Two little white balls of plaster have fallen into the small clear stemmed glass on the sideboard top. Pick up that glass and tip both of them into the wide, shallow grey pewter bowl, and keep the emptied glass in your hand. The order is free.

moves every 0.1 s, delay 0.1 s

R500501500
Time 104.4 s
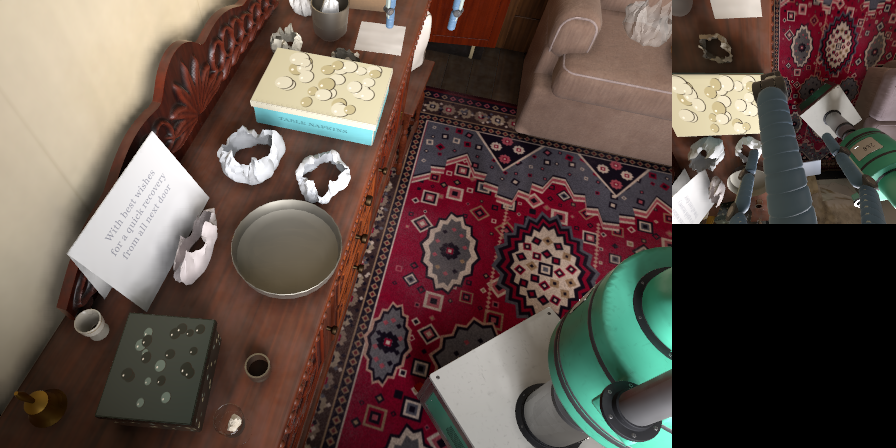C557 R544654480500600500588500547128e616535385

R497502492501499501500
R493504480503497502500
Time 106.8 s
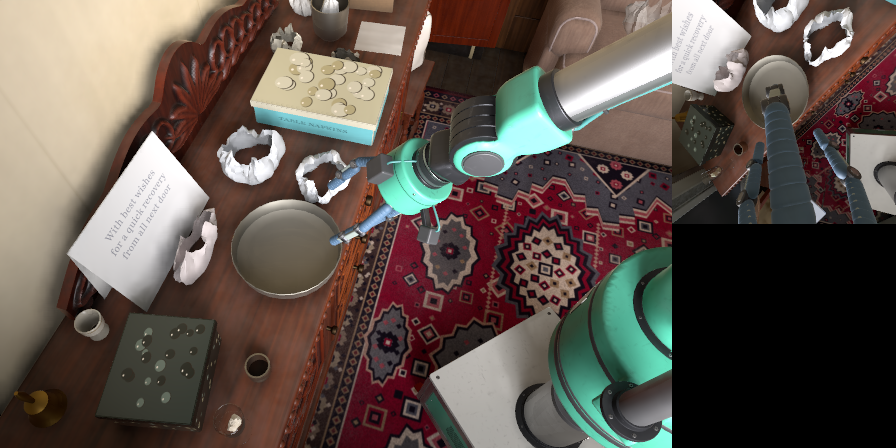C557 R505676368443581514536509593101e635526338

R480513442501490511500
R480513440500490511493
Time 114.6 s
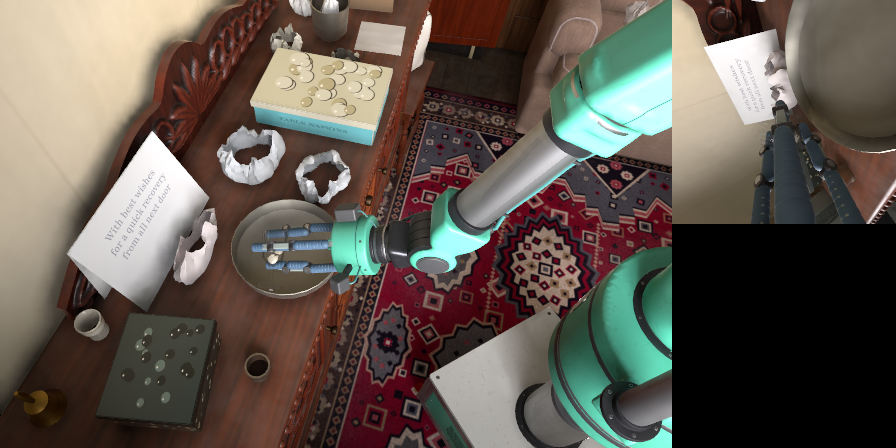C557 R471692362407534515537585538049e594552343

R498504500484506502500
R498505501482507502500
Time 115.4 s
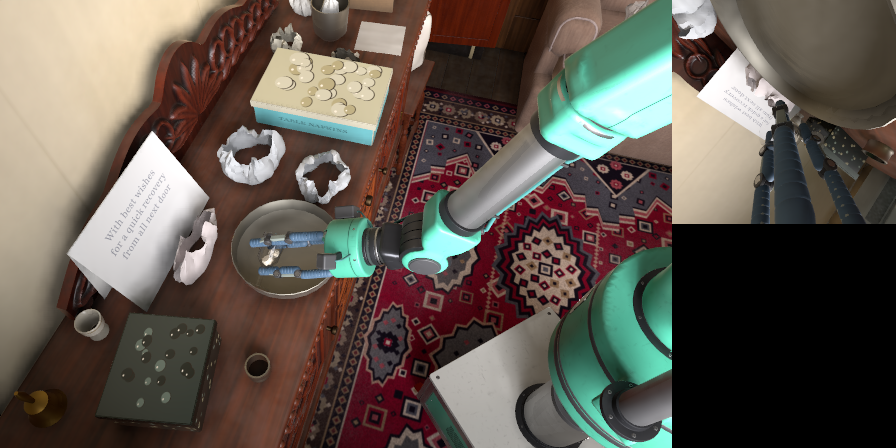C557 R469696363409539515536592483049e591554343

R498508503483508501500
R498507503483508501500
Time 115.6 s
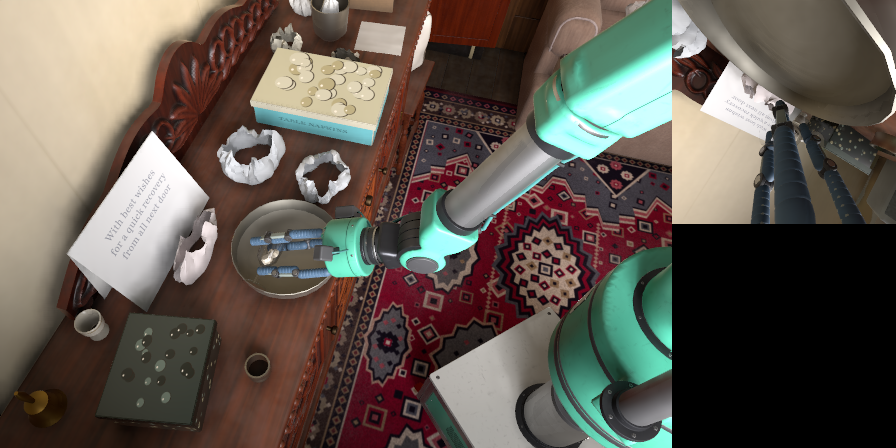C557 R469698363410540515534589469049e590554343

R499507503483508501500
R499506504483508501500
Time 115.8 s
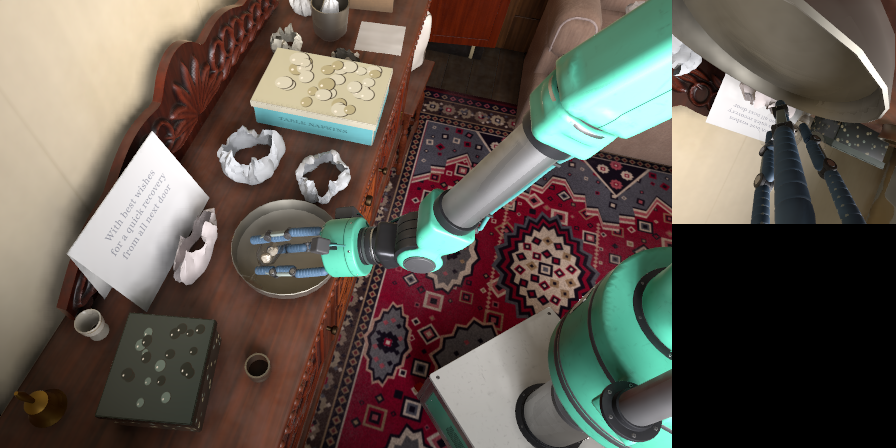C557 R468699364410541515532586460049e590554344

R499505504483509502500
R498504505483509503500
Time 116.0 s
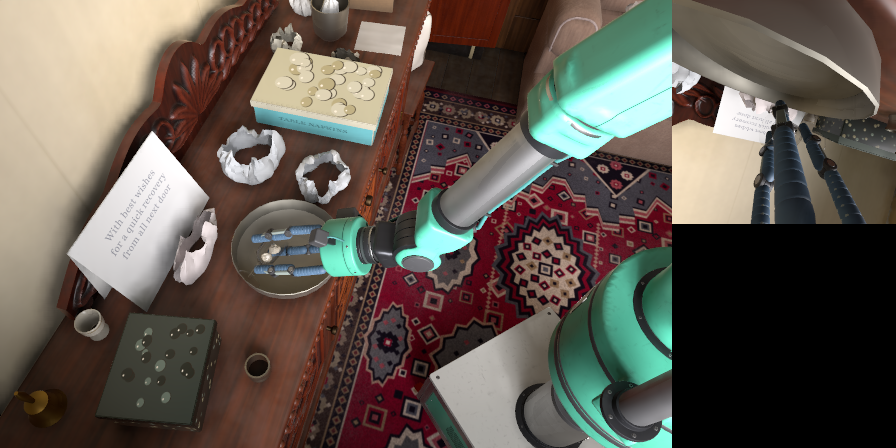C557 R468700365411542515529580448049e589555344

R499504505483509503500
R499503505483509503500
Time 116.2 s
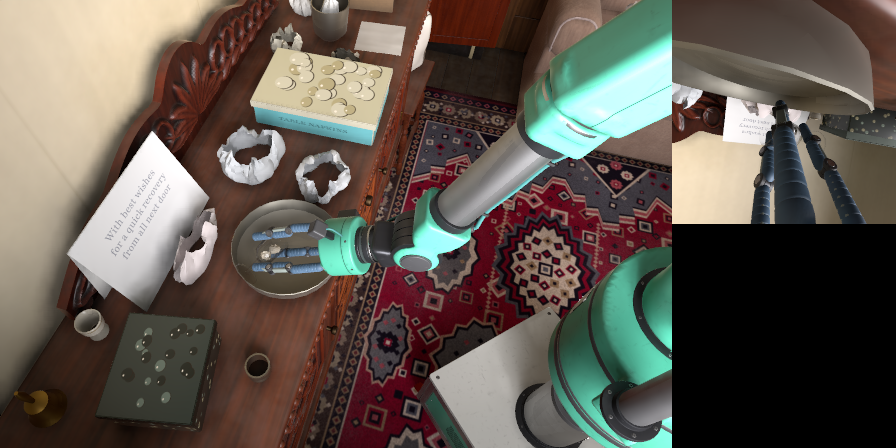C557 R468701366411542516522572434049e588555345

R500502505483509503500
R500502505483509503500
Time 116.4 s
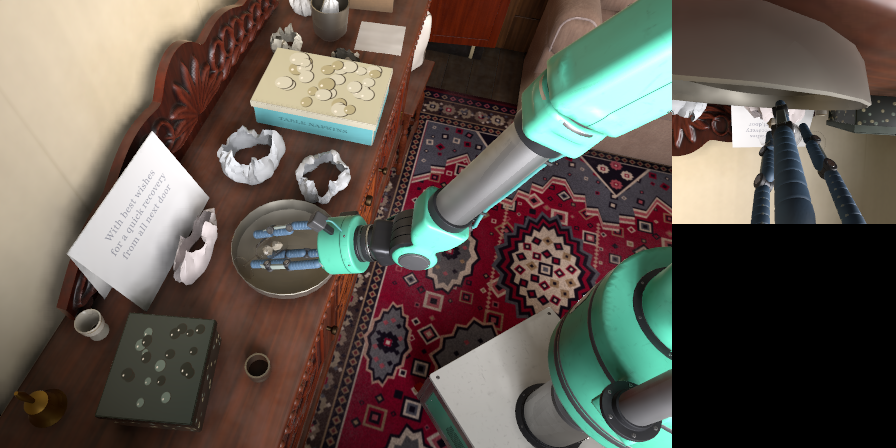C557 R468701367411542517518566427049e588556345

R500501506484508504500
R500501506485508503500
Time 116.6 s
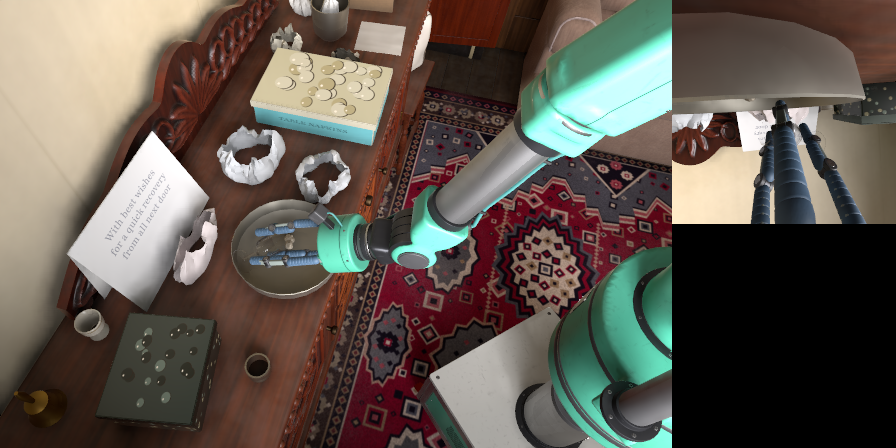C557 R468701368411542517510554417049e588556345

R501500505487507503500
R501500504490506502500
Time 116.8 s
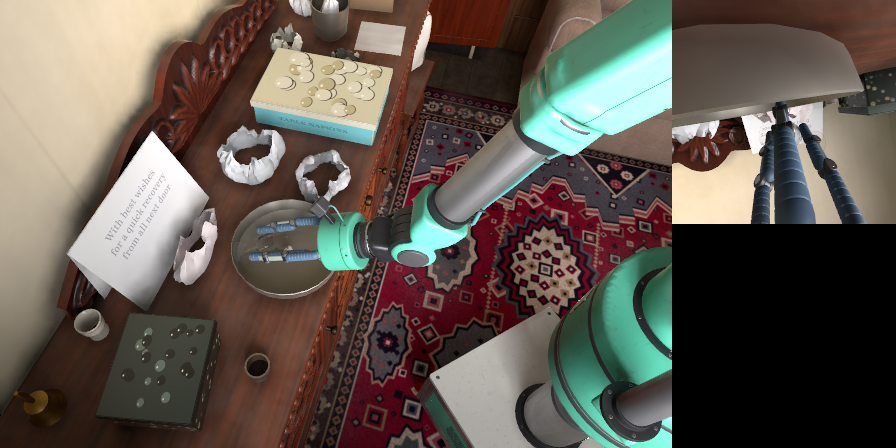C557 R468701369411542517506548412049e588556346

R500501503493504502500
R500500501496502501500
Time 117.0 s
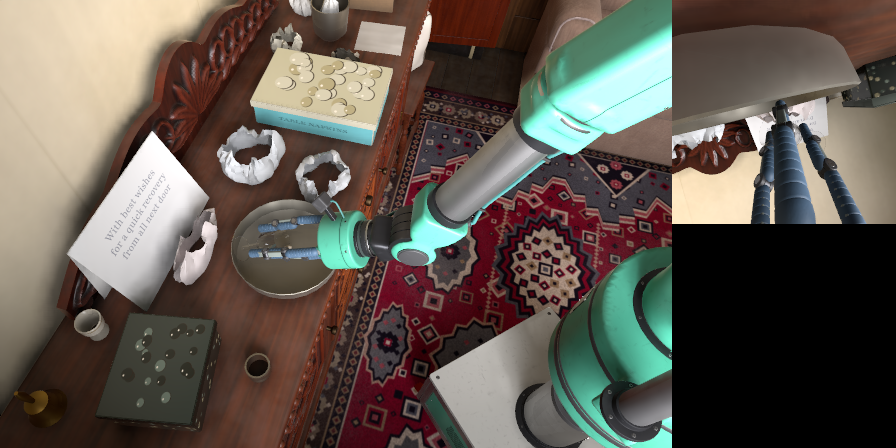C557 R468701370411542518502542409049e588556346

R500501500
hold
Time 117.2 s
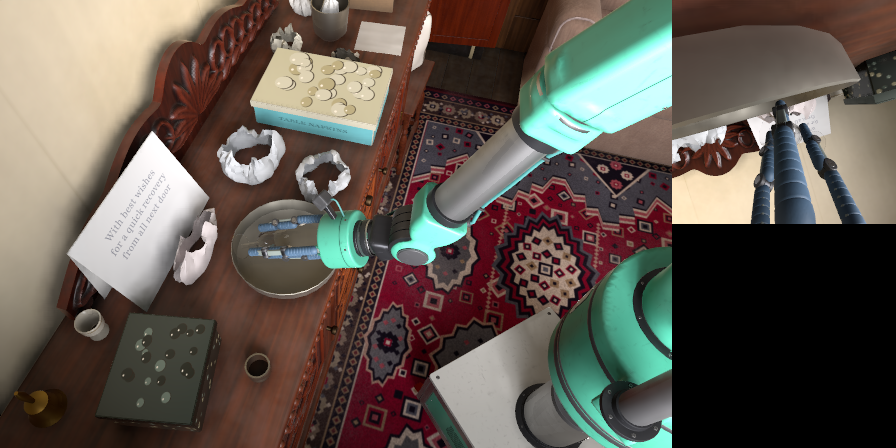C557 R468701370411542518500540408049e588556346

R500501500
R500499500
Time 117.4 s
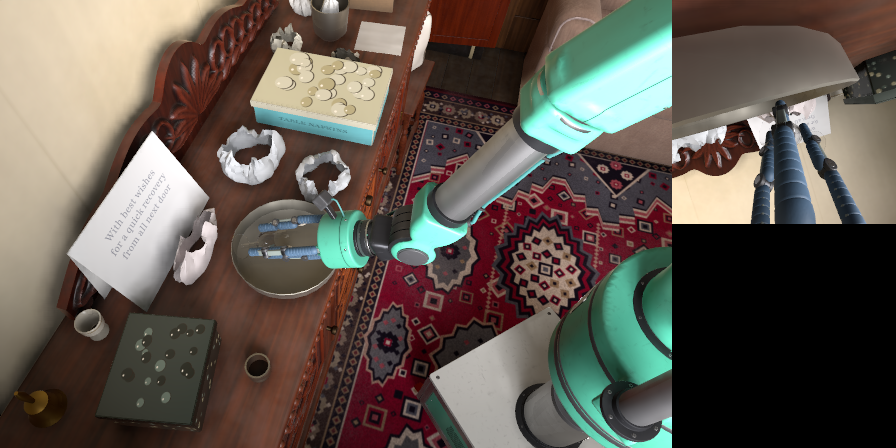C557 R468701370411542518500540408049e588556346

R500492500504498502500
R500484500509496503500
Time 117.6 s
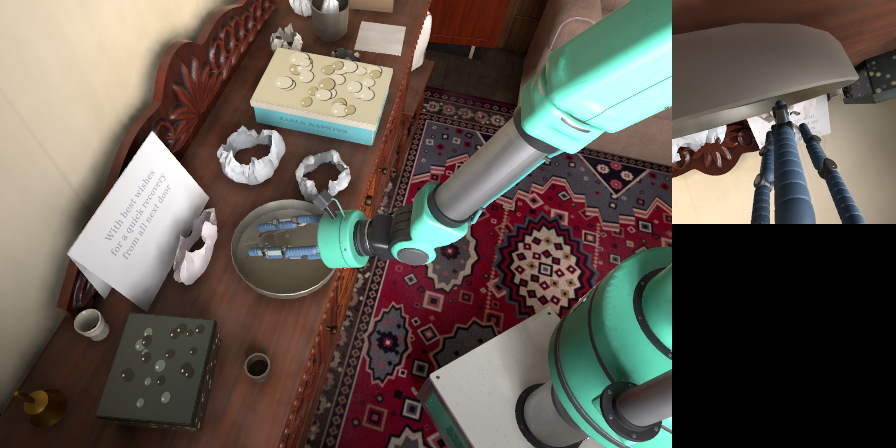C557 R468700370411542518501540408049e588556346

R500472500514495505500
R500463500517495506500
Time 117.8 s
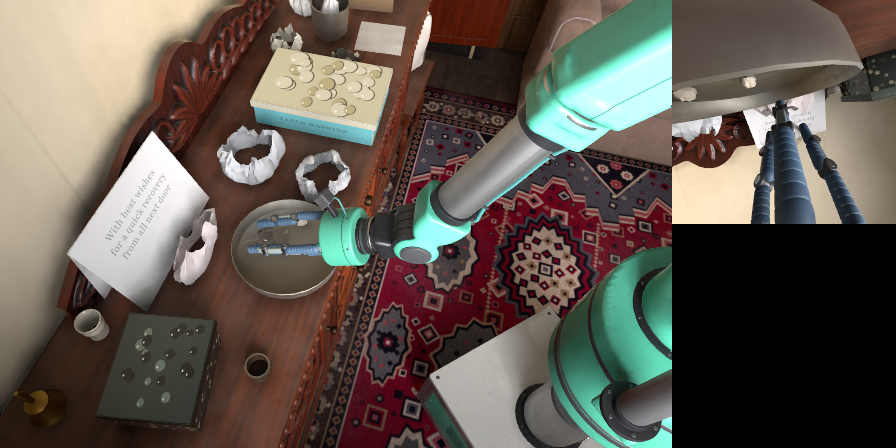C557 R468694370409537518503550413049e591554346

R499459500518494506500
R500460500519494505500
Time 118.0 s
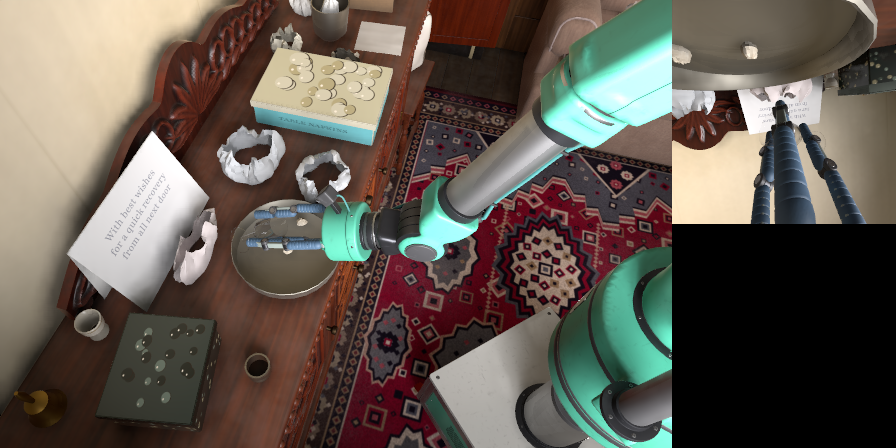C557 R468686370407531519504561421049e595551345

R500467500519495505500
R500477500521495503500
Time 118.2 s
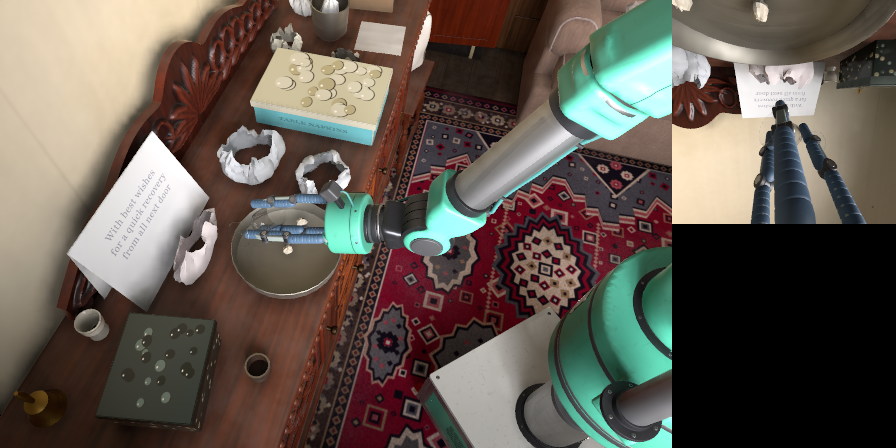C557 R468680370405526519505569427049e597550344

R499489500528493499500
R499497500537492494500
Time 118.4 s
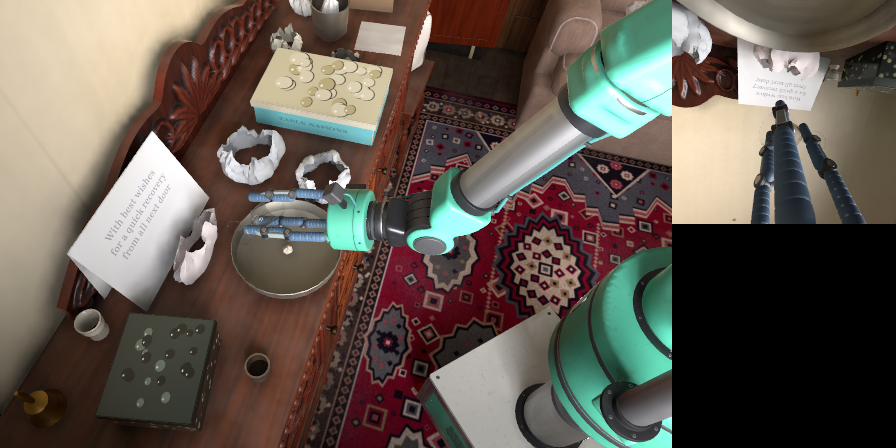C557 R468675370404522519506579439049e600549344

R500500500545490492500
R500501500548490490500
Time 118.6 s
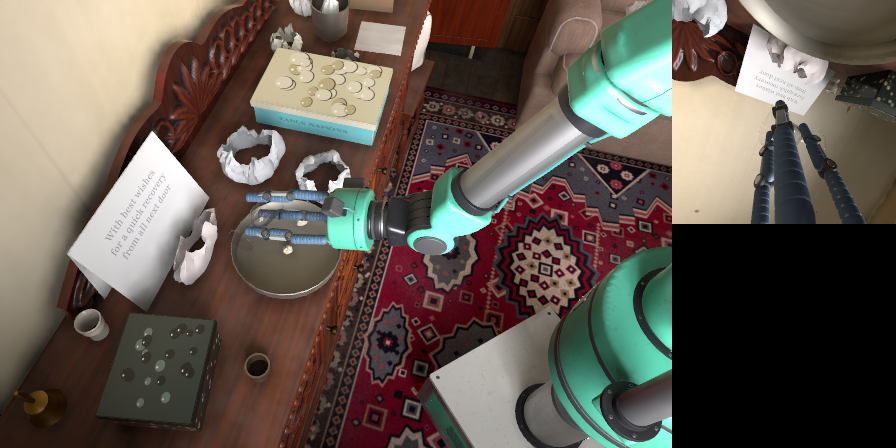C557 R467675370404521519513593465049e600549344

R500501501549489490500
R499501500550489489500
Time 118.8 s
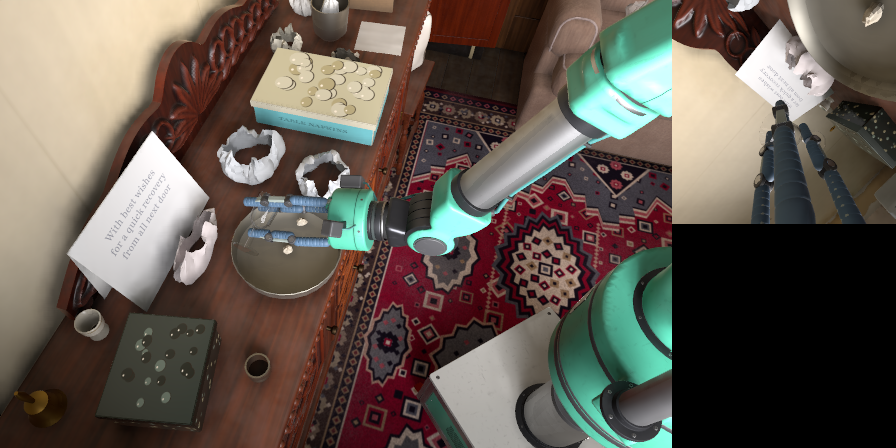C557 R467675370404521519523597509049e599549344

R500501500550489489500
R501500500550489490500
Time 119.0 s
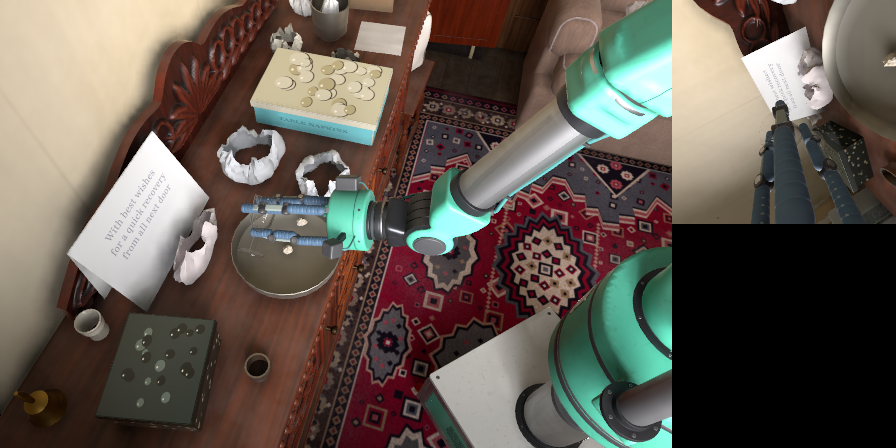C557 R467675370404521519527589536049e599549344

R500500500547489490500
R500501500543491491500
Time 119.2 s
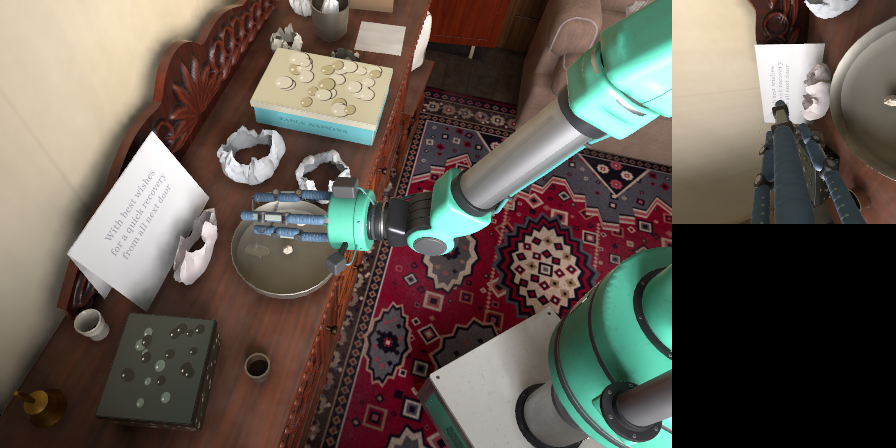C557 R467675370404521519528563572049e600549344

R500500499534493493500
R500501499526494495500
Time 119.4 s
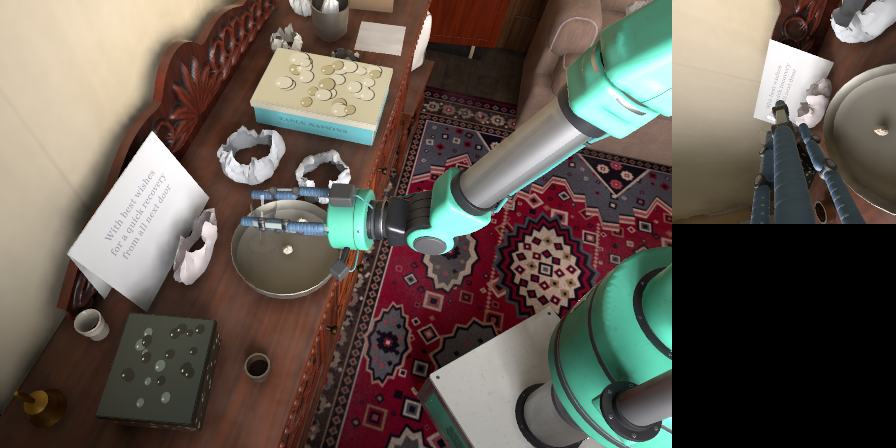C557 R467675370404521519526541587049e600549344

R500501501515496497500
hold
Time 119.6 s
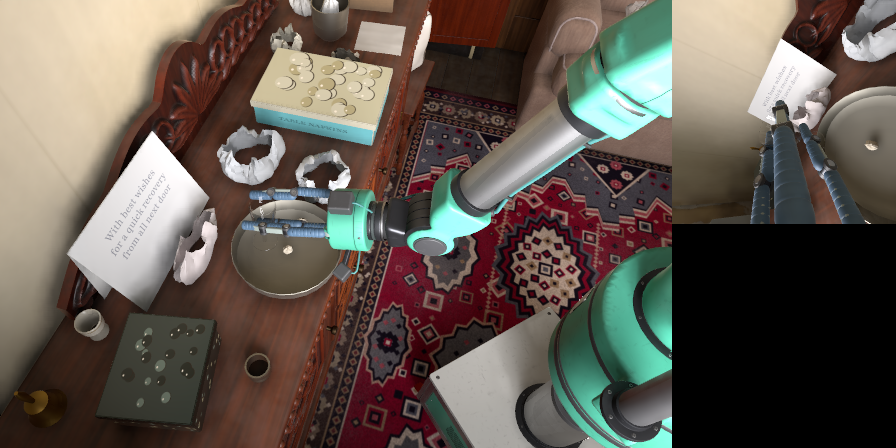C557 R467675370404520519524530592049e600549344

R500501500501500499500
hold
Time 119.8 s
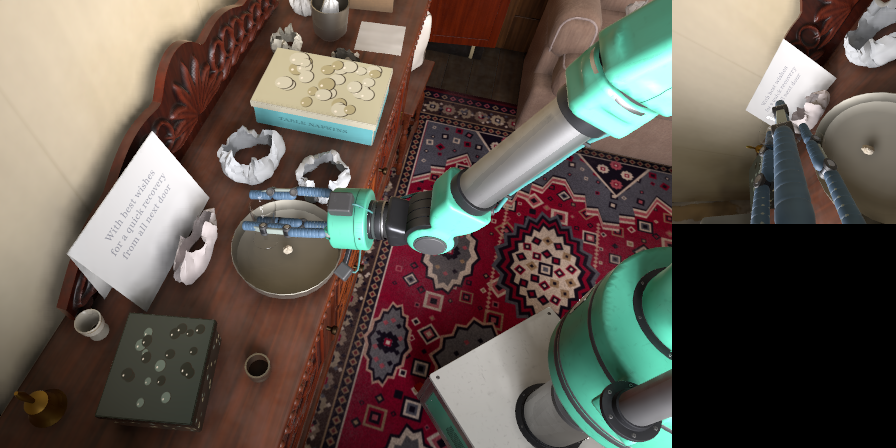C557 R467675370404521519524528593049e600549344

hold
hold
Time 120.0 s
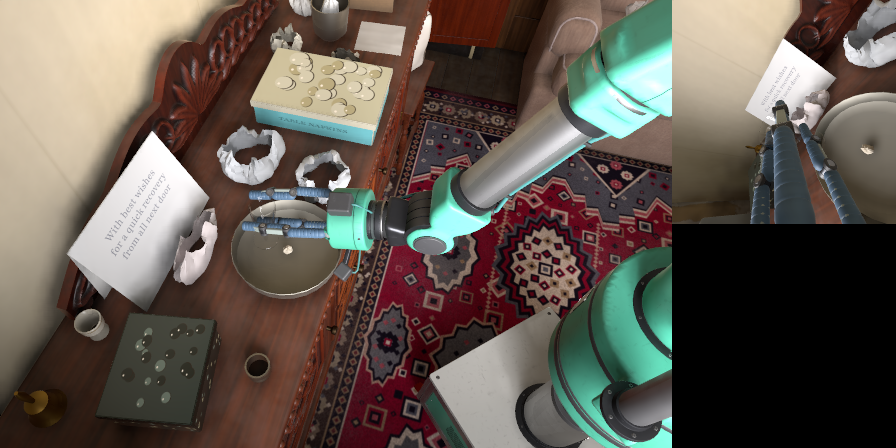C557 R467675370404521519524528593049e600549344

hold
hold
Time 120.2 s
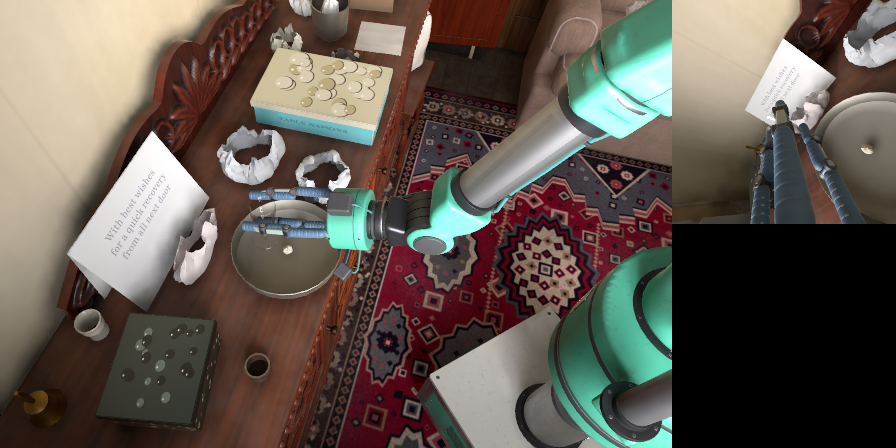C557 R467675370404521519524528593049e600549344

hold
hold
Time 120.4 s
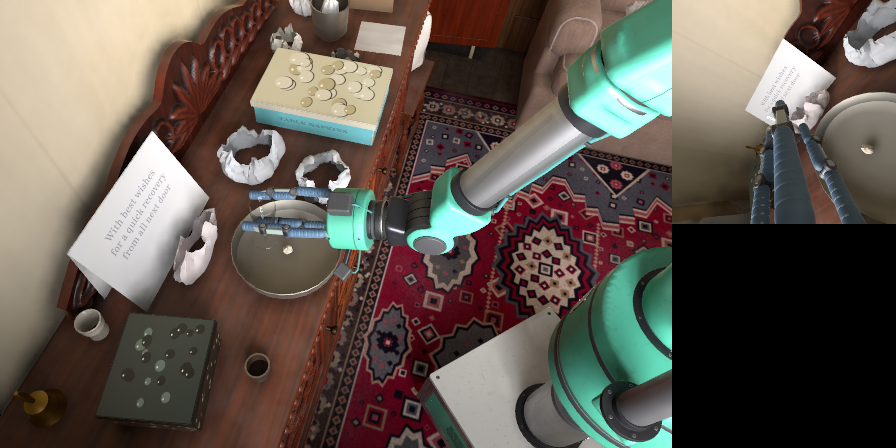C557 R467675370404521519524528593049e600549344

hold
hold
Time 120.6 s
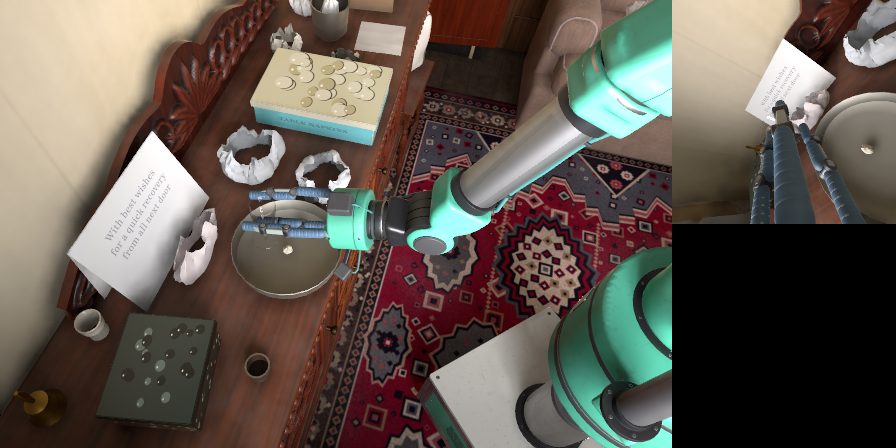C557 R467675370404521519524528593049e600549344

hold
hold
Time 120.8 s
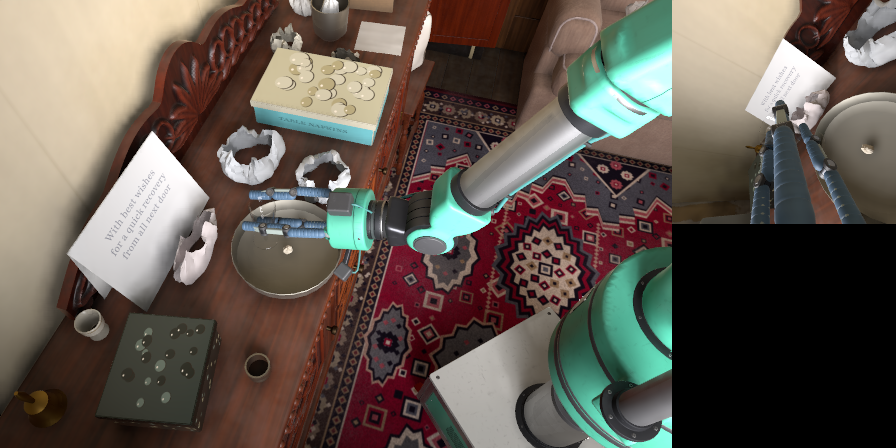C557 R467675370404521519524528593049e600549344

hold
hold
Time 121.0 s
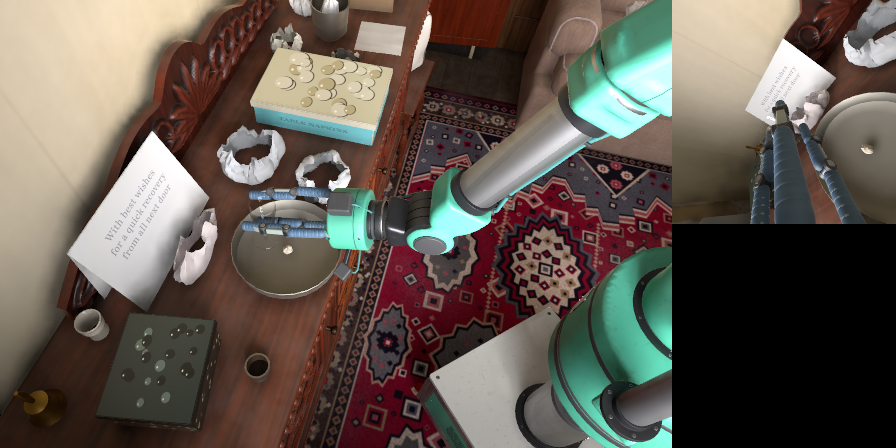C557 R467675370404521519524528593049e600549344

hold
hold
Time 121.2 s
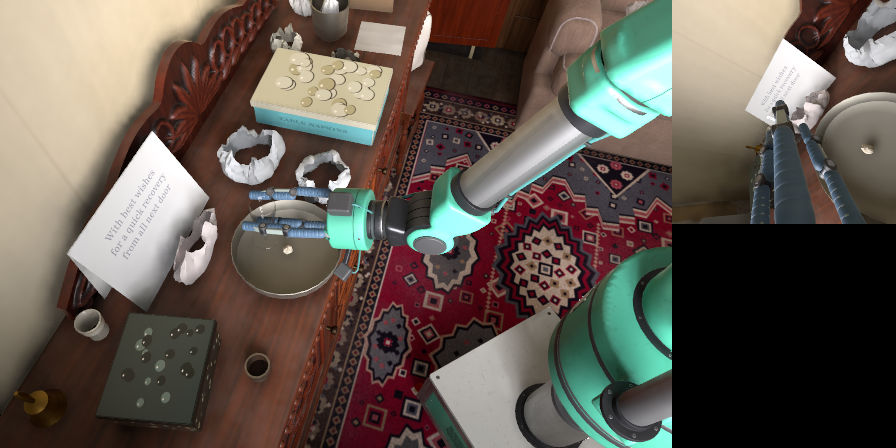C557 R467675370404521519524528593049e600549344

done
